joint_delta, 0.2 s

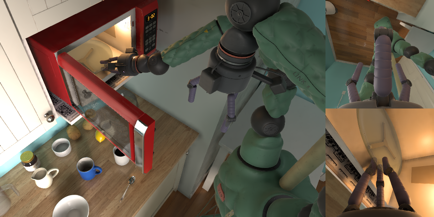R joints 17 -5 27 100 -137 27 -144, 614 -479 530, 79 -47 -38, 32 -20 93, 16. L joints -51 25 -15 73 -14 112 47, 343 -30 770, 0 0 -100, 0 -100 0, 102. Torso joints 484. Camera 536 302 1190, -14 -63 -77, -99 14 6

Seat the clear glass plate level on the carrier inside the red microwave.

R502496514497468513531485 L500500500501500500500500
